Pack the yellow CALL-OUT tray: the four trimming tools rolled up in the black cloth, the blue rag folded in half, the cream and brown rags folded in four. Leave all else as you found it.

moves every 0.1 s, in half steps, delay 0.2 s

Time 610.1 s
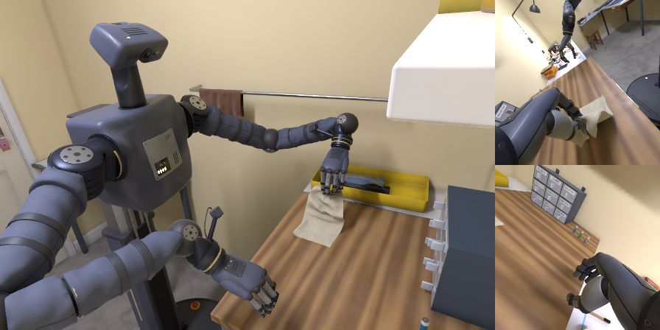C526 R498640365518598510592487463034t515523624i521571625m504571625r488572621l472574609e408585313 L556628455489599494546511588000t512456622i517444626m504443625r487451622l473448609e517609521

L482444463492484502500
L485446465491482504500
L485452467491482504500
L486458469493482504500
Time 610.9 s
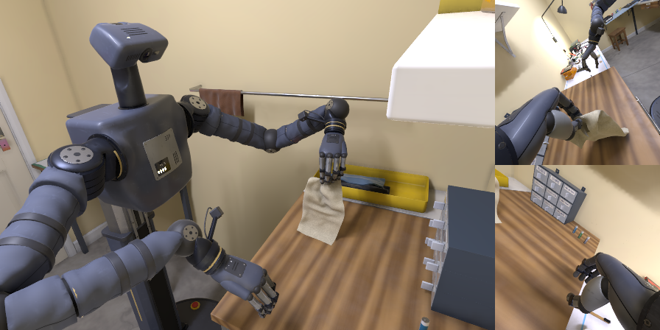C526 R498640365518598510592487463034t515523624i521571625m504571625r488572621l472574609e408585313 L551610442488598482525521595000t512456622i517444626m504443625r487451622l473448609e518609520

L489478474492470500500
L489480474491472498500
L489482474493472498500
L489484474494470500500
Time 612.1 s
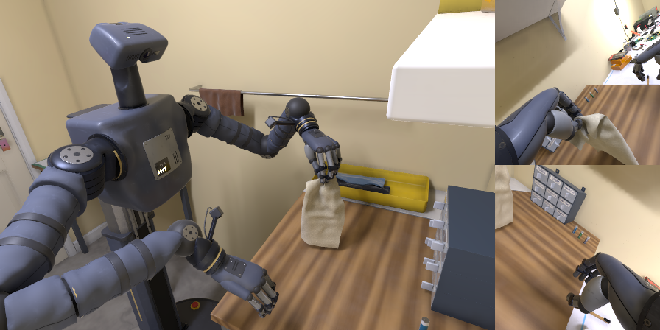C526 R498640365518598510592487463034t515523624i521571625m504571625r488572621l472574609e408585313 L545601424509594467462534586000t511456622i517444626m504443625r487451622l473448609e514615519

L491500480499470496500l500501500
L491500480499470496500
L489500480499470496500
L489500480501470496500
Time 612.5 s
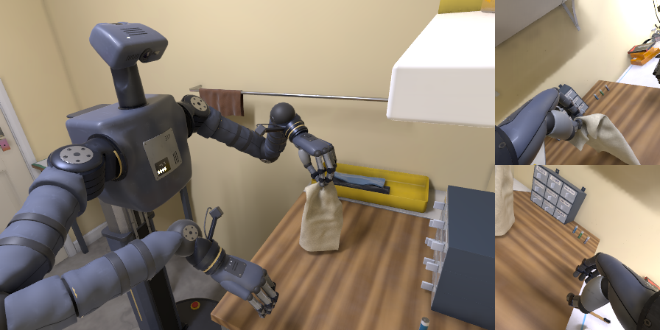C526 R498640365518598510592487463034t515523624i521571625m504571625r488572621l472574609e408585313 L543601420519593469445536575000t511456622i517444626m504443625r487451622l473448609e514617513

L491500480501470496500
L491500482499470496500
L489500482499470496500
L490500484501474496500
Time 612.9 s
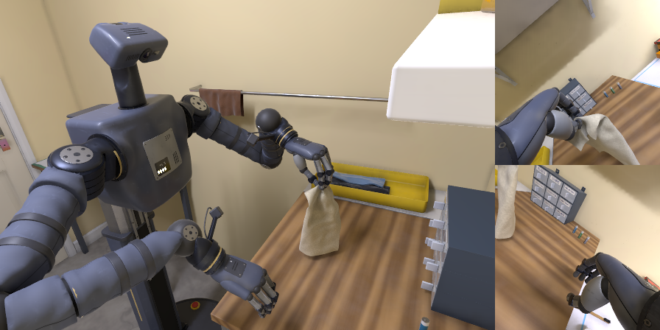C526 R498640365518598510592487463034t515523624i521571625m504571625r488572621l472574609e408585313 L541601416528592474430538560000t511456622i517445626m504443625r487451622l473449609e515619503

L494500491501484498500
hold
hold
L501500502500500500500
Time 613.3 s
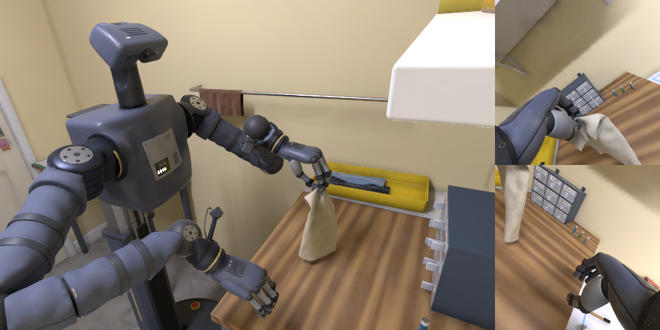C526 R498640365518598510592487463034t515523624i521571625m504571625r488572621l472574609e408585313 L539601412535591479421541546000t511456622i517445626m504442625r487451622l473449609e515619494

hold
hold
hold
hold
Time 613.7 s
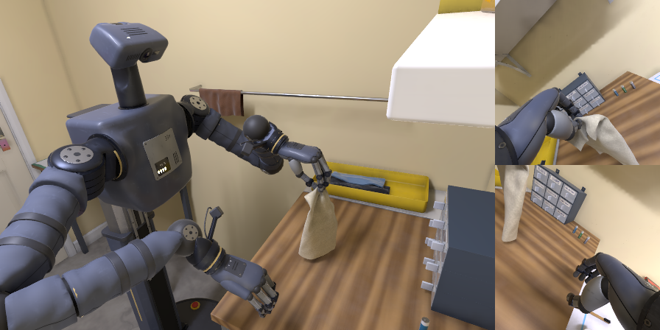C526 R498640365518598510592487463034t515523624i521571625m504571625r488572621l472574609e408585313 L539601413535591480421541546000t511456622i517445626m504442625r487451622l473449609e515619494

hold
hold
hold
hold
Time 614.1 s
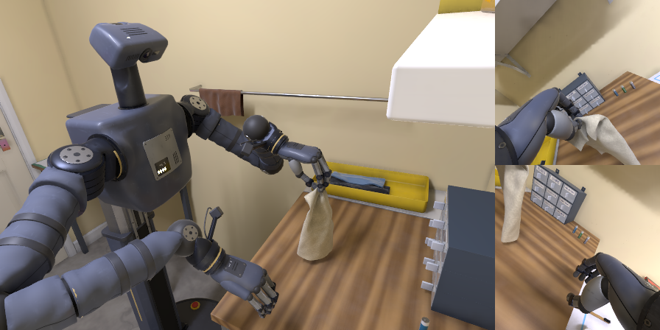C526 R498640365518598510592487463034t515523624i521571625m504571625r488572621l472574609e408585313 L539601413535591480421540546000t511456622i517445626m504442625r487451622l473449609e515619494

hold
hold
hold
hold
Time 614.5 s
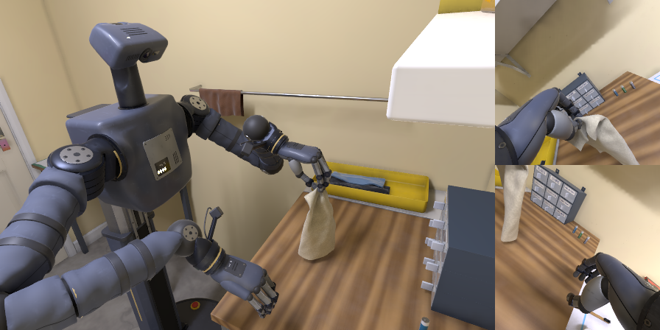C526 R498640365518598510592487463034t515523624i521571625m504571625r488572621l472574609e408585313 L539601413535591480421540546000t511456622i517445626m504442625r487451622l473449609e515619494

hold
hold
hold
hold
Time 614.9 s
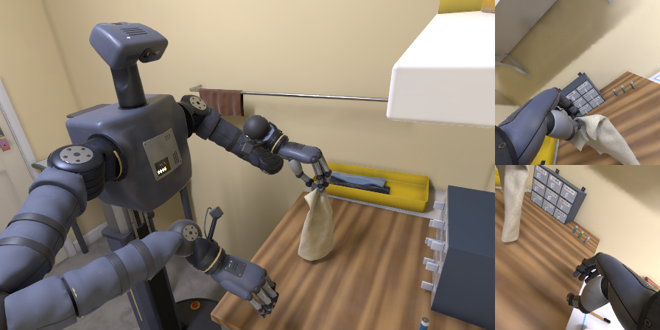C526 R498640365518598510592487463034t515523624i521571625m504571625r488572621l472574609e408585313 L539601413535591480421540546000t511456622i517445626m504442625r487451622l473449609e515619494

B498500500
B489500500
B475500500
B461500500
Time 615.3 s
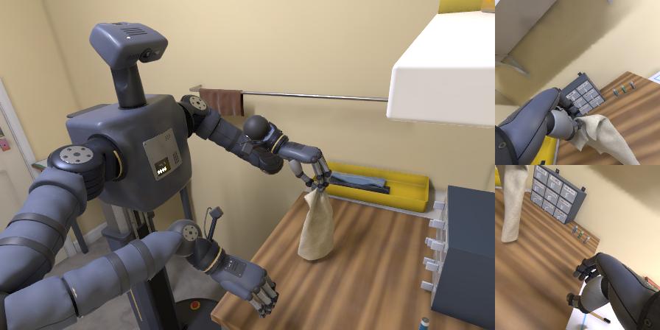C526 R498640365518598510592487463034t515523624i521571625m504571625r488572621l472574609e407585314 L539601413535591480421540546000t511456622i517445626m504442625r487451622l473449609e515619494

L487492505 B450500500
B443500501
B441500501
B444500501
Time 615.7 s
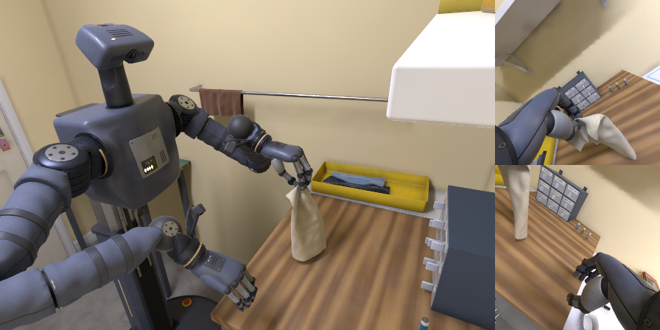C526 R483640371518598510592487463034t515523624i521571625m504571625r488572621l472574609e393585320 L525601419535592480421540546000t511456622i517445626m504442625r487451622l473449609e501619500

B450500500
B460500500
B472500500
B487500500
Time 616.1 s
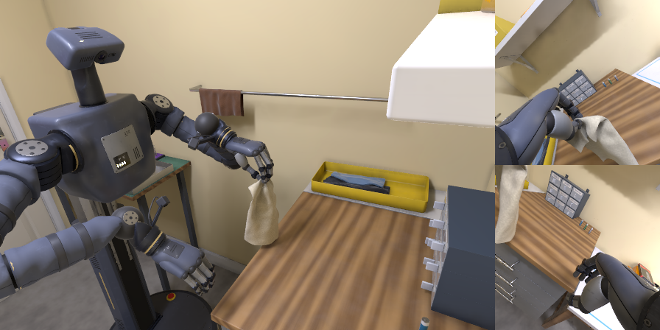C526 R461639382518598510592486463034t515523624i521571625m504571625r488572621l472574609e371585330 L502600429535591480421541546000t511456622i517445626m504442625r487451622l473449609e478619510

hold
hold
B500500500
hold
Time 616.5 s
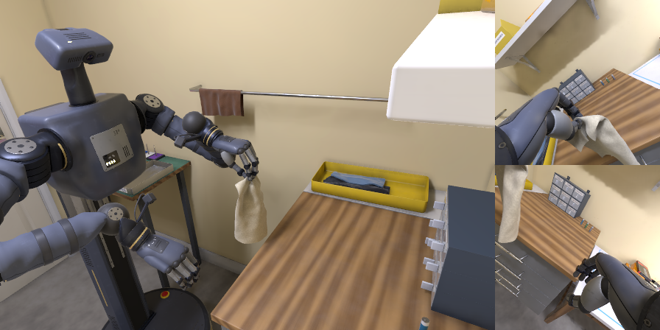C526 R454639385519598510592486464034t515523624i521571625m504571625r488572621l472574609e364585333 L495600432535591480421541546000t511456622i517445626m504442625r487451622l473449609e471619514

hold
hold
hold
hold
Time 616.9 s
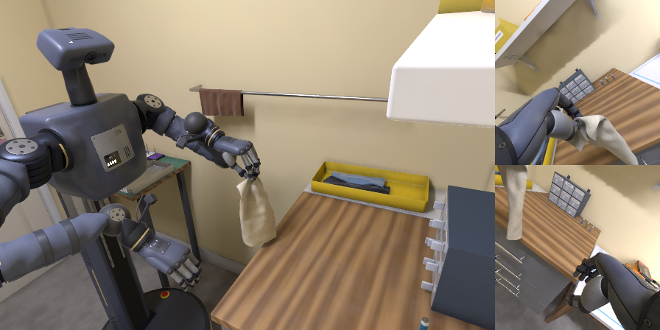C526 R454639385518598510592486464034t515523624i521571625m504571625r488572621l472574609e364585333 L495600432535591480421541546000t511456622i517445626m504442625r487451622l473449609e471619514

hold
hold
hold
hold
